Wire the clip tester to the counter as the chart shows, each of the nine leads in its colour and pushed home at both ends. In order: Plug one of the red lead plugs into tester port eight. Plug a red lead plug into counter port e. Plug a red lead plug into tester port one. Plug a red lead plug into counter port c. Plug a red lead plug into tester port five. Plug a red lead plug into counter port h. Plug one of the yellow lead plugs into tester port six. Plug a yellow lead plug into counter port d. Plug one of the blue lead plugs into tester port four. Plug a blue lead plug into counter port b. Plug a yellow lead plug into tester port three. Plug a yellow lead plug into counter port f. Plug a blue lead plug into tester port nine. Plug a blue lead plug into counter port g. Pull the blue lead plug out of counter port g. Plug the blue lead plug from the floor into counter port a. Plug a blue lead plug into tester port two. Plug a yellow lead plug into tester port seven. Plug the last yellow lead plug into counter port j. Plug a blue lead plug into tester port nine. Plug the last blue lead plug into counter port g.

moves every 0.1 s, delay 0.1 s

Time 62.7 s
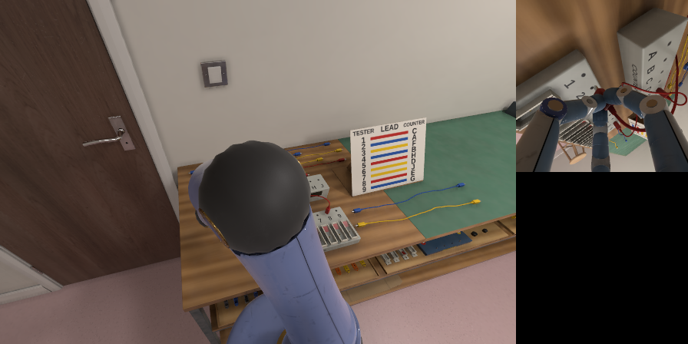C544 R497657358537581546550441563002t500496642i512504645m489504645e498541286 E485544

hold
hold
R497507499t500509494i468490476m531490476
R495514497500500501500
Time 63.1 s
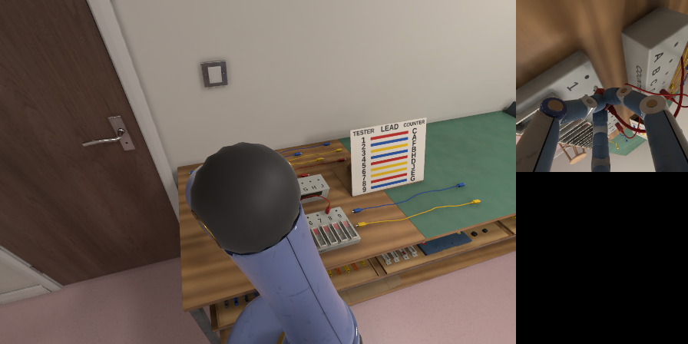C544 R497658357538581546550441563002t500496642i512504645m489504645e497542286 E485544

R496510498
hold
Rt500508495
Ri468491476
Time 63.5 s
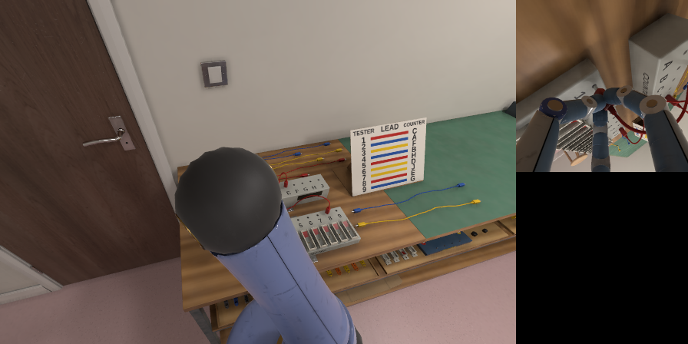C544 R496662357537581546550441563002t500496642i512504645m489504645e493544287 E485544

Rm532490476
R501501500
R502502500501500499500t500507496i468491477m531491477
R502503500
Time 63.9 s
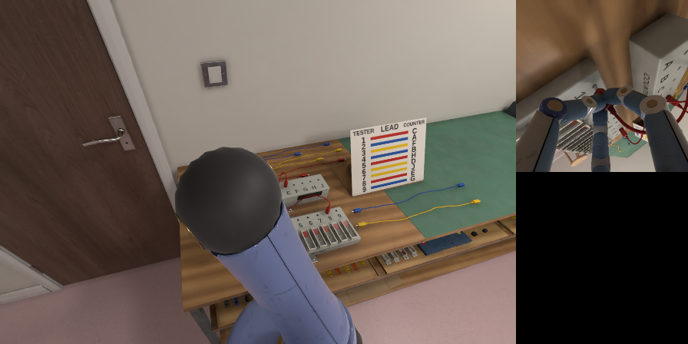C544 R496662357537581546550441563002t500496642i512504645m489504645e493544287 E485544

R502504500m532491476
R502504501i468491476
R501504500i468491477m531491477
R500503500
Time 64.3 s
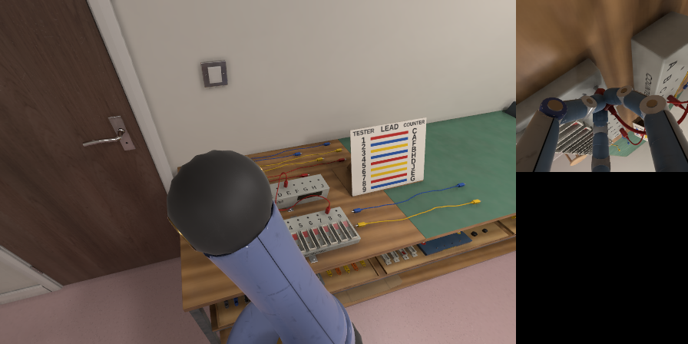C544 R497664357538580547550440563002t500496642i512504645m489504645e491545287 E485544

Rt500506497
hold
Rm531492477
R501502501
R501504501i468491476
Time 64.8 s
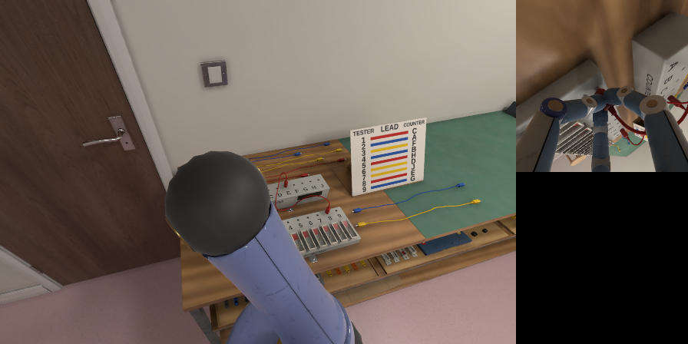C544 R497664357538580547550440562002t500496642i512504645m489504645e490545287 E485544

R501507501t500505497
R501508501i468491476
R501509501t500504498
hold
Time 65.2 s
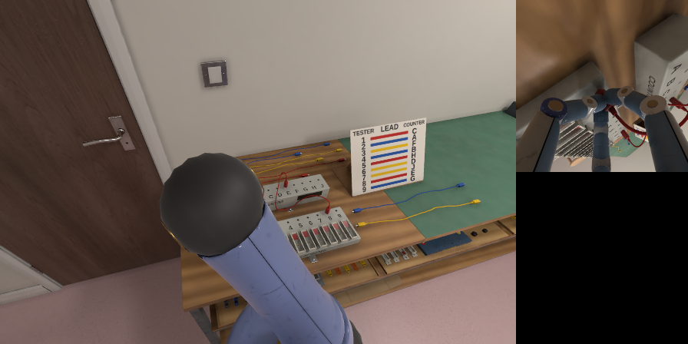C544 R497665357538580547550440563002t500497642i511505645m489505645e488546288 E485544

Rt500512492i473486481m527485480
hold
hold
R502503502t500506497i485493492m515492492
R502502502t500500501i499500500m501500500
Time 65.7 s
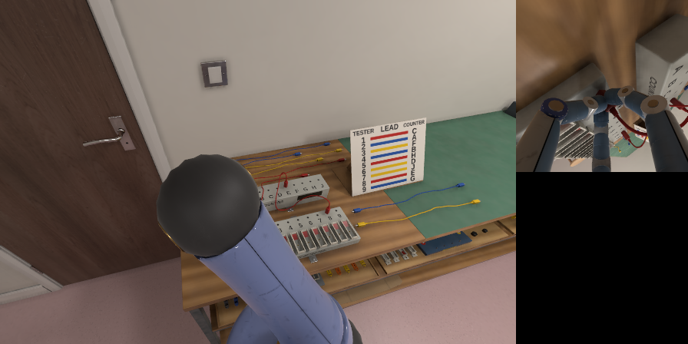C544 R497666357538580547550440562002t500498641i512505645m489505645e488546288 E485544

R502502501t500499500i500501500m500501500
R502501501t500498500i501501500m499501500
Rt500497500
R501499501t500497500i501502499m498502499
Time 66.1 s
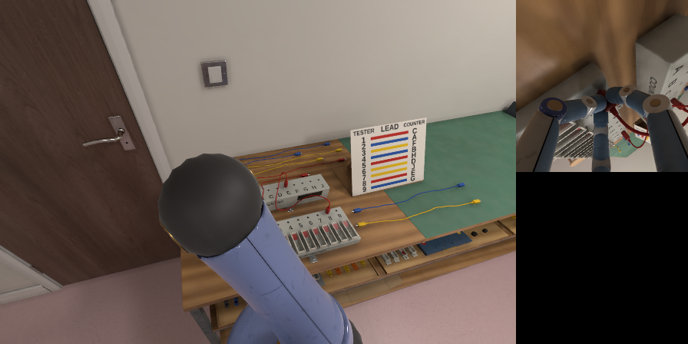C544 R497666357538580547550440563006t500496641i514506645m487506645e488546288 E485544

R500498501t500487503i505505500m494505500
R500495500t500483504i506506501m493505501
R498491497t500487504m496503502
R496489495t500495502i501501501m499501501
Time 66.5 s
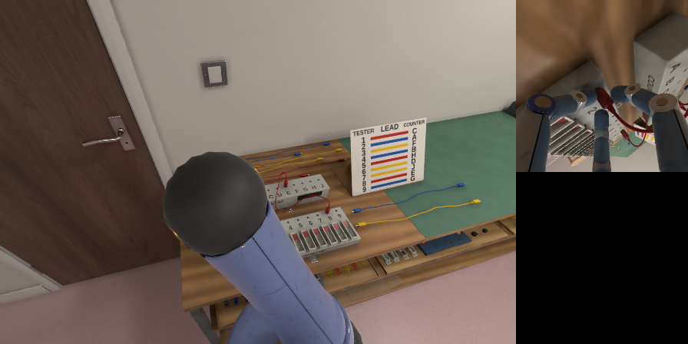C544 R497664357538580547550440563024t500482645i519511646m482510646e490545287 E485544

R497493496t500499501
Ri498499501
hold
hold
R495485495
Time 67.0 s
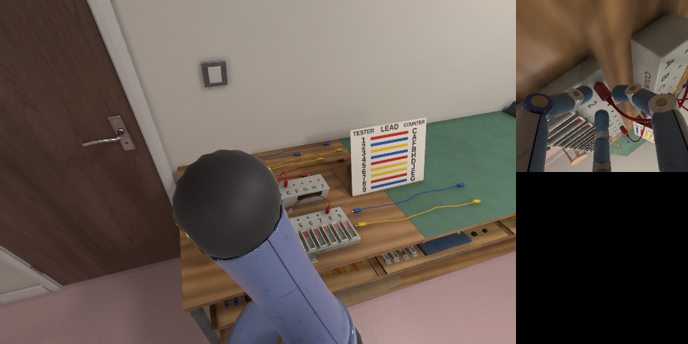C544 R496662355538580547550440563026t500479646i519511647m481510646e493543286 E485544

R491469490500499499500
R492456491498496497500
R494448496495493494500
R499447502493490491500
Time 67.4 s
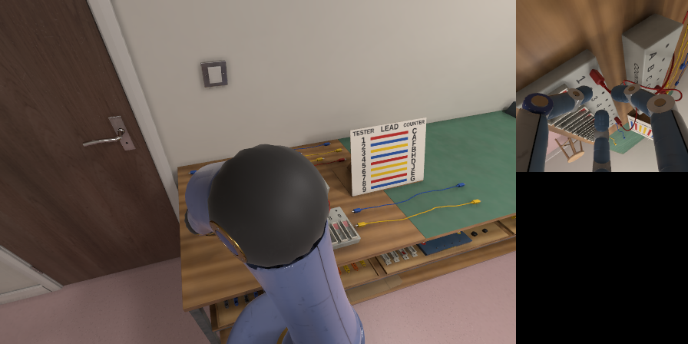C544 R493650352537580547547440565026t500479646i518510647m481510646e504538282 E485544

R503449508491487488500
R507454514490485487500
R510460520489485487500
R514468525489484486500
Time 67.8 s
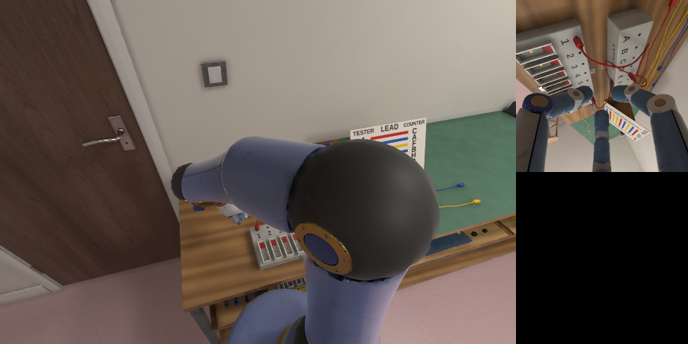C544 R494628355540580544524445580026t500479646i518510647m482510646e518535278 E485544

R516476530488483486500
R518483533487483486500
R519489535487483486500
R519495535487482486500
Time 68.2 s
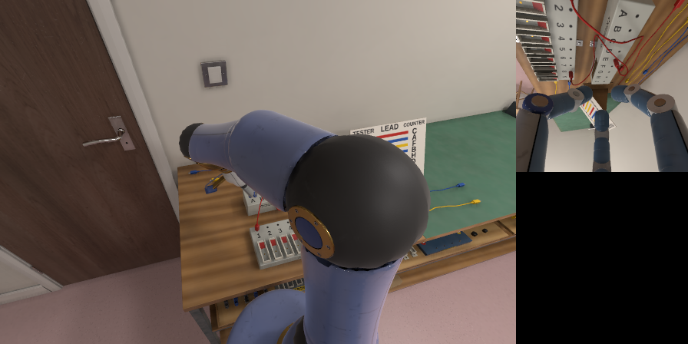C544 R500616367546580539493460591026t500479646i518510647m482510646e516536281 E485544

R519498534487482487500
R519499533486482488500
R518499533486482488500
R518500533486482488500
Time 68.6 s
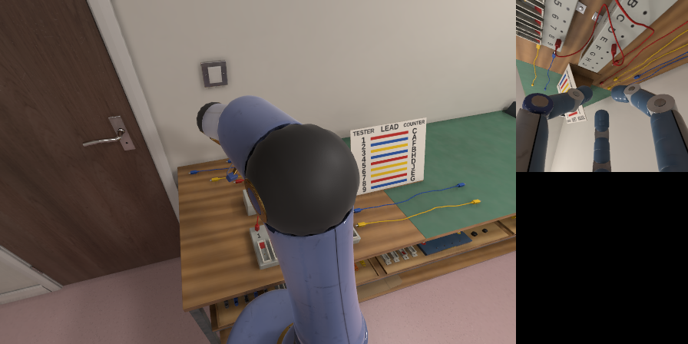C544 R509615382551579535462484591026t500479646i518510647m482510646e508539289 E485544

R518500533485482488500
R518500533485482488500
R518501533485482488500
R518503532484482489500
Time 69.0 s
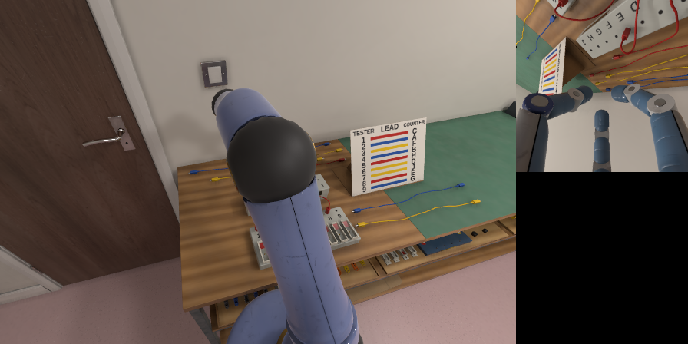C544 R517615396556577531439513578026t500479646i518510647m482510646e503544301 E485544

R518506532484482489500
R517512532484483490500
R516517530484483490500
R514524527484483490500
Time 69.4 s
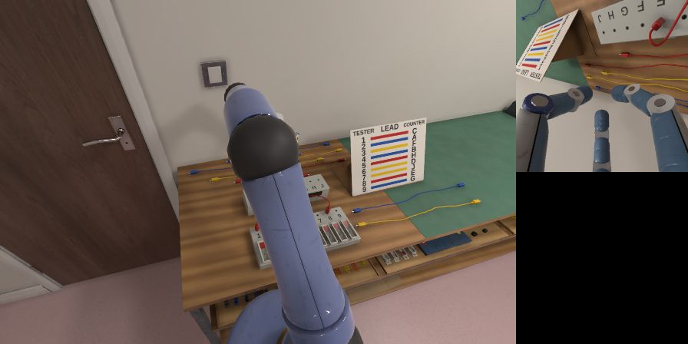C544 R525618410560575526426541553026t500479646i518510647m482510646e501552316 E485544

R512531523484483491500
R509537518484484491500
R507542514484484491500
R506546511485485492500
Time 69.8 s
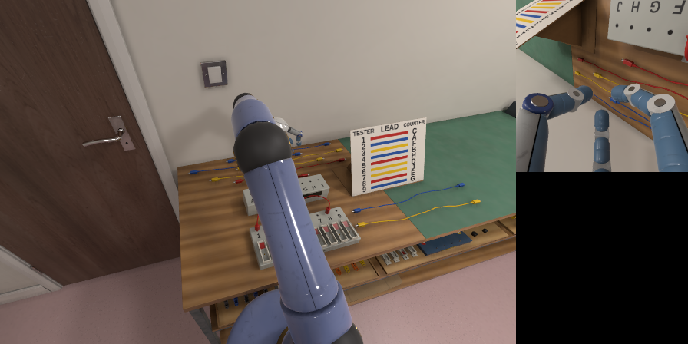C544 R530631421565573523424562520026t500479646i518510647m482510646e501563329 E485544

R506548509485486493500
R507547508487488494500
R508543507490490495500
R510535506494494497500
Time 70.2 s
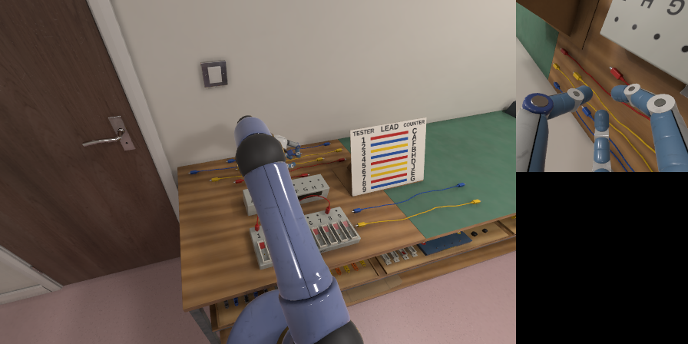C544 R534652425568570520430571490026t500479646i518510647m482510646e501576338 E485544

R510526504497497499500
R507515502
hold
hold
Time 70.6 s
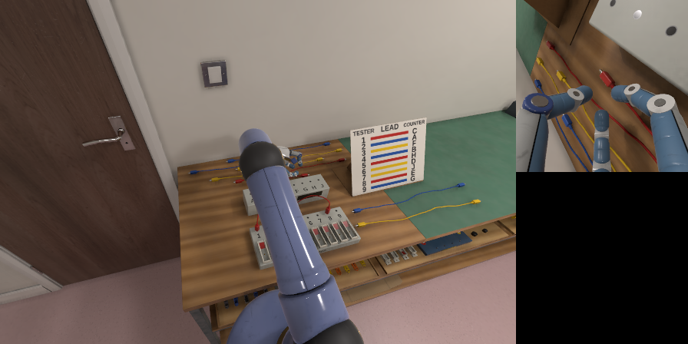C544 R538664427569569519433572481026t500479646i518510647m482510646e502583343 E485544

hold
R510506502500504500500
R519514504500509500500
R520518505500509500500
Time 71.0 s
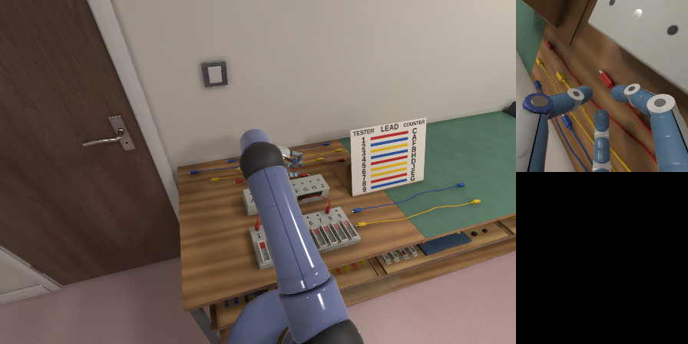C544 R539664427570569518433572482026t500479646i518510647m482510646e503585344 E485544

R516518504500506500500
R511515502500503500500
R506512501
R502506500
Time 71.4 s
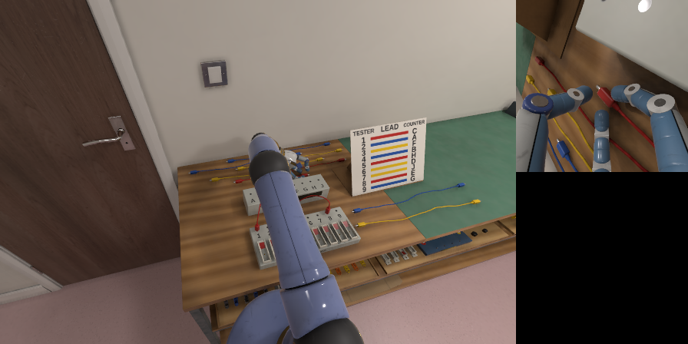C544 R546672429571569510432572489026t500479646i518510647m482510646e507594348 E485544

hold
hold
Rt500502500i497499500m502500500
Rt500504500i495498500m504499500
Ri495498500
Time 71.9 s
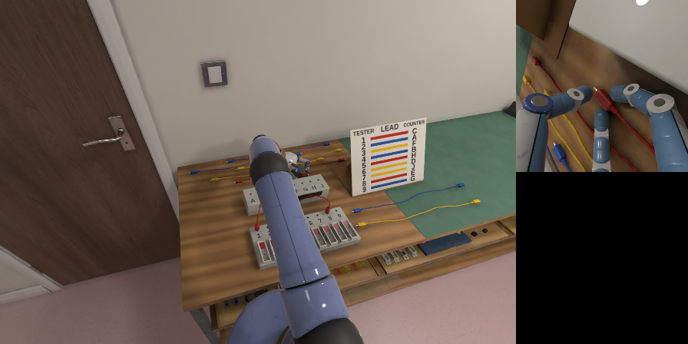C544 R547674429571569511432572489024t500480646i517509647m482510646e507595349 E485544

Rt500504500i495497499m504498500
Rt500504500i495497499m504498500
Rt500504500i495497500m502499500
Rt500504500i500501500m500501500
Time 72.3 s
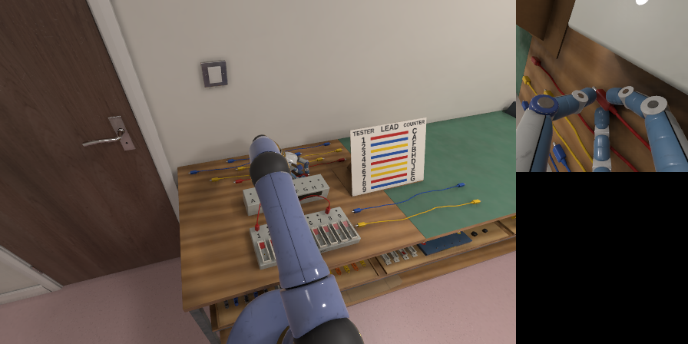C544 R547674429571569511432572489015t500485646i512507647m485508647e507595349 E485544

Rt500504500
Rt500502499i494497497m506497497
Rt500508495i484491491m516491492
Rt500515490i475486483m525486484
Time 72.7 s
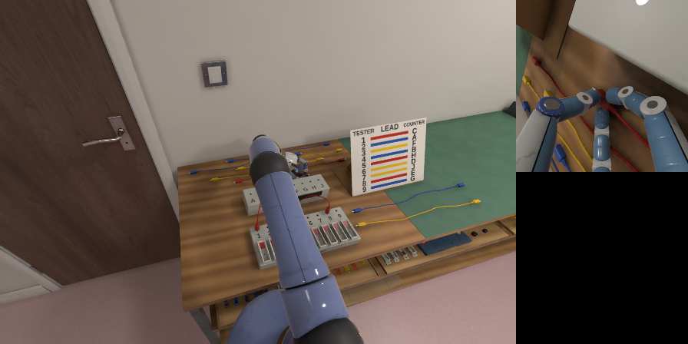C544 R547674429571569511432572489011t500489646i512506647m485508647e507595349 E485544

Rt500518488i470485477m530485478
Rt500515490i470487477
Rt500513492i470488477
Rm529488479
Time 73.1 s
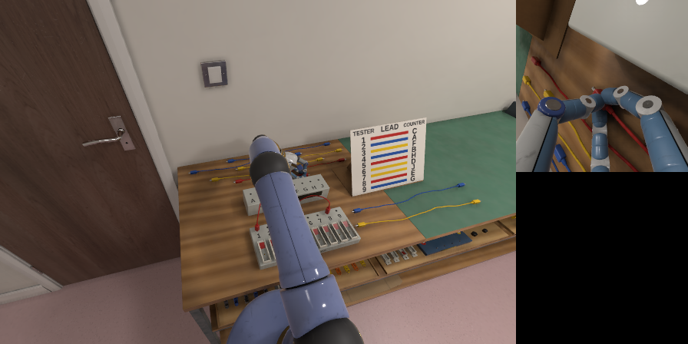C544 R547674429571569511432572489003t500495642i510502645m487504645e507595349 E485544

hold
Rm530489478
R500498500
R500491500
R500481500
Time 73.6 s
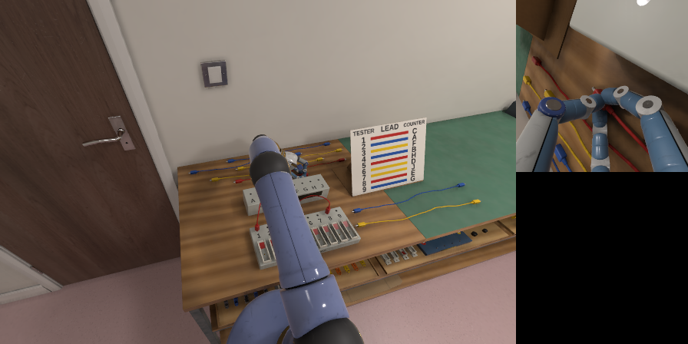C544 R547673429571569511432572489003t500495642i510502645m487504645e507595349 E485544

R499468499501501501500i469489476
R498458498502501503500
R496448495503501506500t500511493m531489478
R495440493503502509500
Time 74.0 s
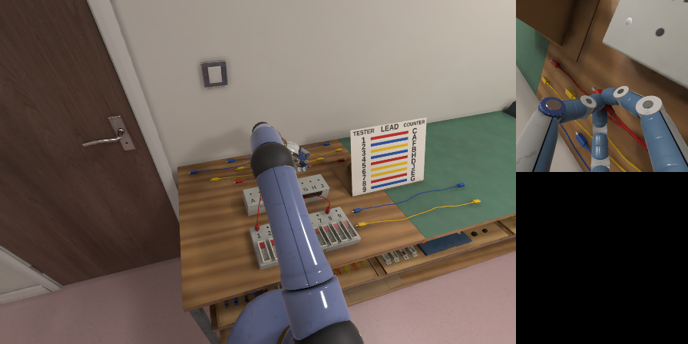C544 R546658428569572512429570491003t500495642i510502645m487504645e508586346 E485544

R494438492504504512500
R492441492506505514500
R490445489506505516500
R487451485506505517500t500511494i468490476
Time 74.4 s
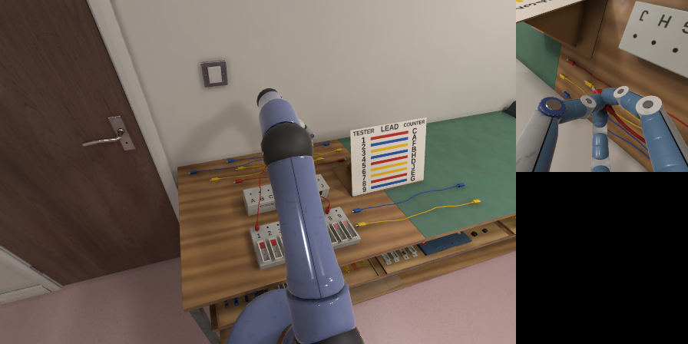C544 R542632425555582515417556500003t500495642i510502645m487504645e513568337 E485544

R483460482506506518500
R479470479505506519500t500510494i468490475m532490477
R476481475505507521500
R474490473505507522500
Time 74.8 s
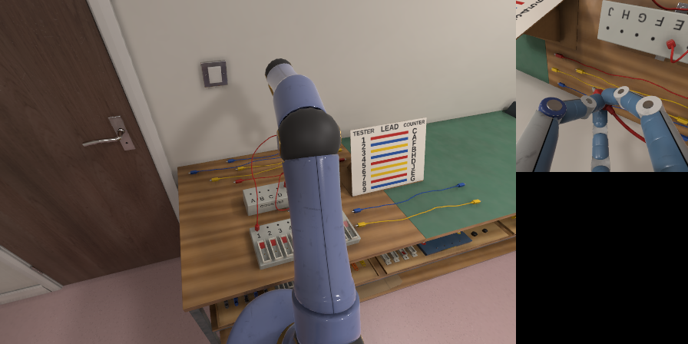C544 R534617416532593519405530512002t500496642i510502645m488504645e519555325 E485544

R473498472504508523500
R474505473504508524500
R476512476503508525500
R478518478502508526500t500509495i467489474
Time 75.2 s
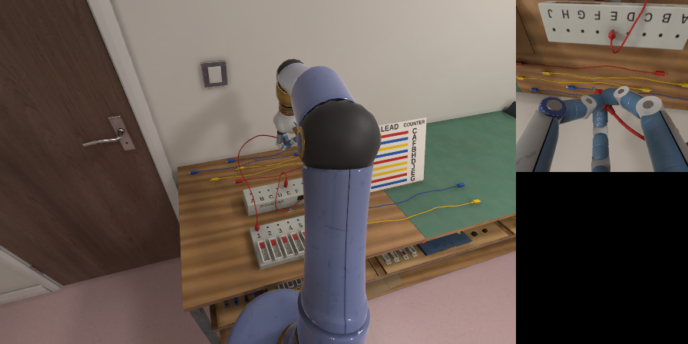C544 R521617405502597525403496524002t500496642i510502645m488505645e524544310 E485544

R483525481501508526500
R487530484500508525500
R491534488500507525500
R493538491499507525500t500508495i467490475m532490477
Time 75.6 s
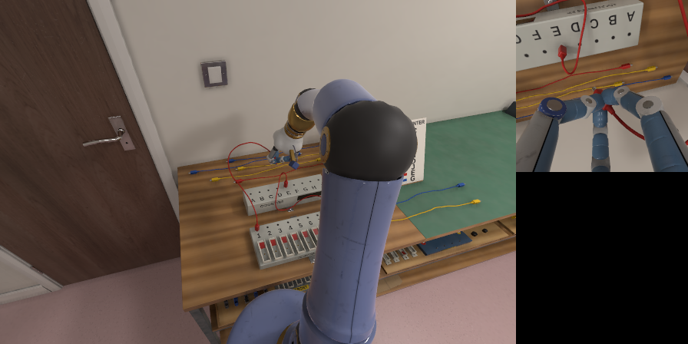C544 R513628397469591528415461534003t500495643i510502645m488505645e529541304 E485544

R495539493499506522500e515509517
R496538494499505517500
R498534496499503510500
R500527498t500507496m532491477
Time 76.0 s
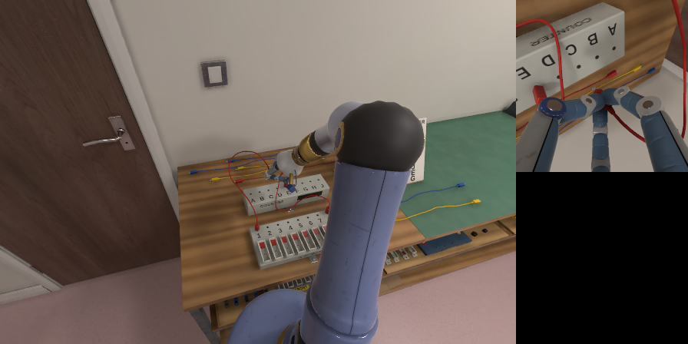C544 R510644395447579531432439541003t500495642i510502645m488505645e536544309 E485544

R500515499
Ri467491474
hold
R500500500i467491475
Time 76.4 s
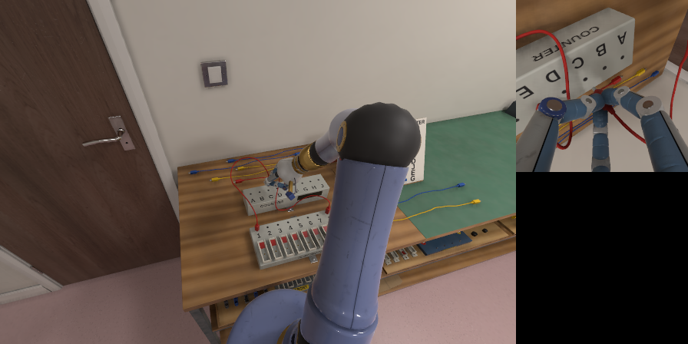C544 R510649394446579531433438542003t500495643i510502645m488505645e538547313 E485544

hold
Rt500506496i467491474
hold
Rt500506497i466491474m533491476
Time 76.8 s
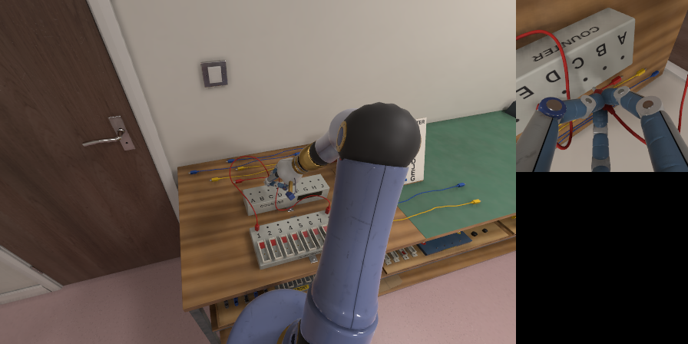C544 R510649394446579531433438542003t500495642i510502645m488505645e538547313 E485544

R500500500
R500503501498500499500
R501508501494500498500t500506497
R501510501494500498500
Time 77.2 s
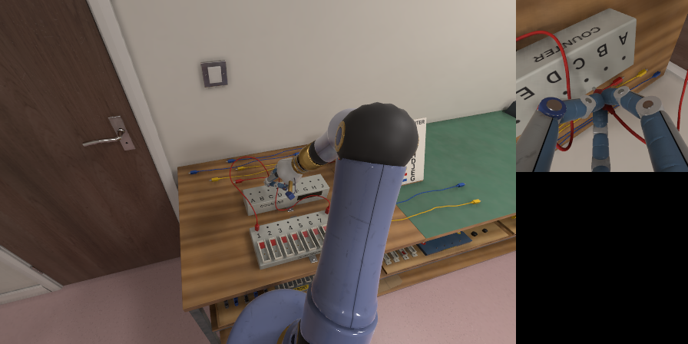C544 R510650395447580529433440543003t500495643i510502645m488505645e538547314 E485544

R500509501496500498500t500505497
R499507501i466492474
R499505503
R500504502t500505498
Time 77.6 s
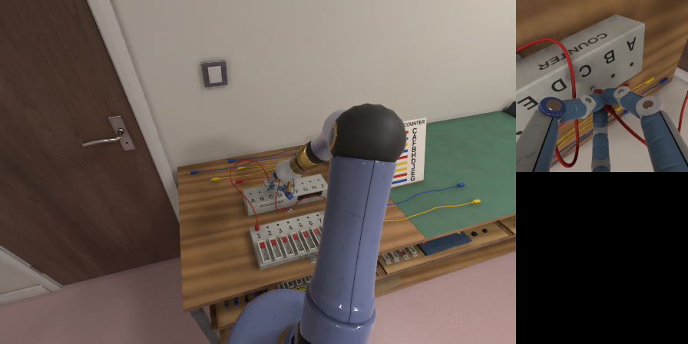C544 R510654395449582524432444546003t500495643i510502645m488505645e537549318 E485544

R500504500
R500504500t500504498
hold
Rt500514490i471486478m528486479
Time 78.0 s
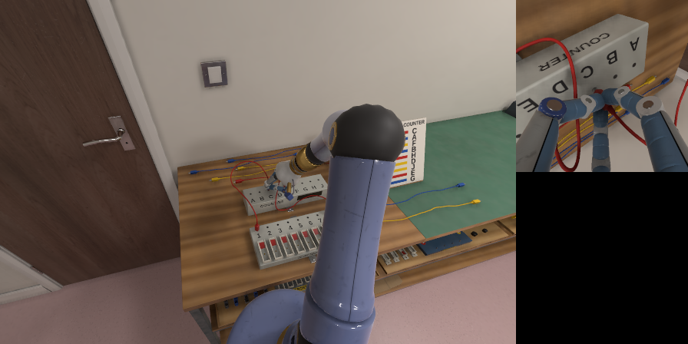C544 R510655395449582524432444546003t500495643i510502645m488505645e537550319 E485544

hold
Rm529486479
Rt500514491i470487477
hold
R499503500
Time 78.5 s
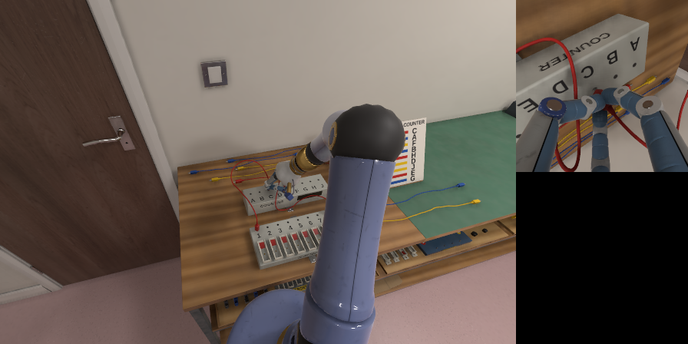C544 R510655395449582524432444546002t500496642i510502646m487504645e537550319 E485544

R499506501
R499508501
R499510500
R498510501
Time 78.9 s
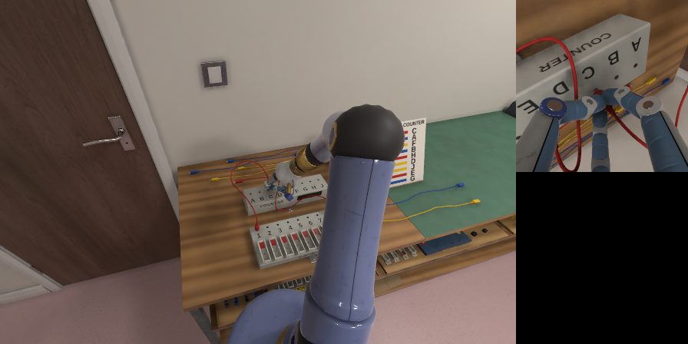C544 R510656396449582525432444546002t500496642i510503646m487504645e537550320 E485544

hold
hold
R498504501t500512492i471486478m528486479
R498502501t500505496i480491486m520491487
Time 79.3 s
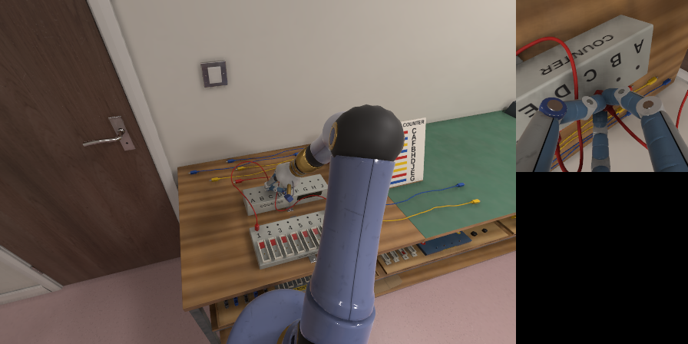C544 R510657396449582525432443546002t500497641i510503646m487505645e537551320 E485544

R498501501t500492502i496501497m505500497
R499501501t500484505i507508501m495506501
Rt500483505i508509501m494507502
R500500500i508509501m494508502
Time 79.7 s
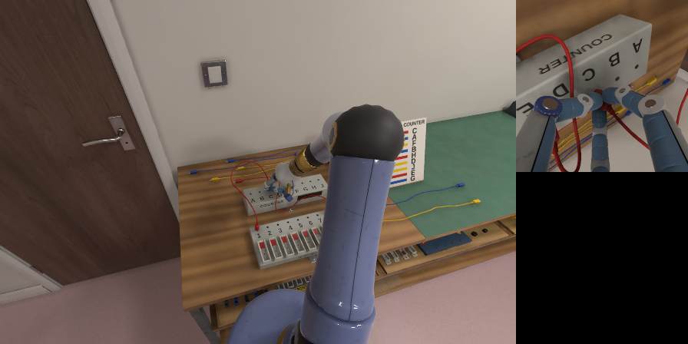C544 R510657395449582524432444546010t500489644i512503645m486505645e537550319 E485544

R500497500t500496501i505504501m497503501
R502495499i501501500
R504491498
R506489497t500501500i499499500
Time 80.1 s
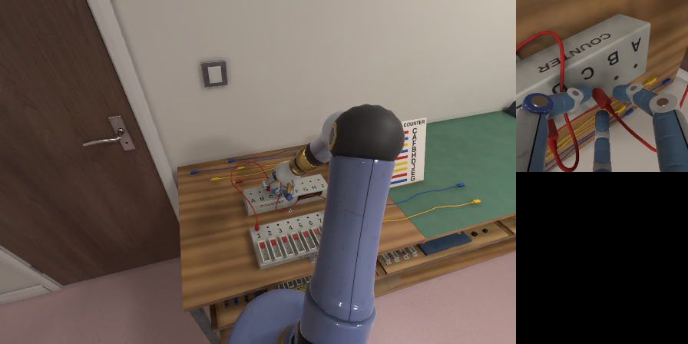C544 R510656395449582524431444546028t500478647i519511647m481511647e537550319 E485544

R504492498m501499500
hold
hold
hold
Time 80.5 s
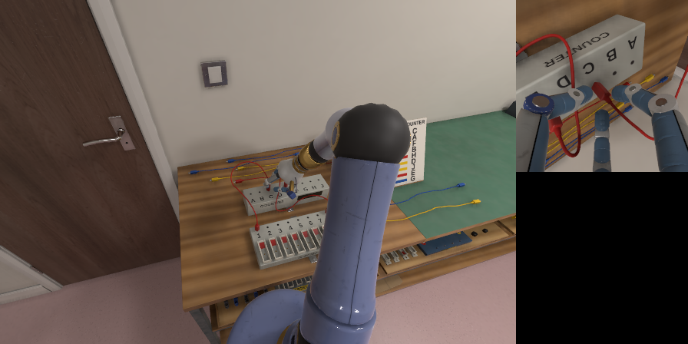C544 R512653394449582524432444546026t500479647i518511646m482510647e537548316 E485544

hold
R506485497
R513469495499501500500
R513458496495506502500
R508454501491511505500
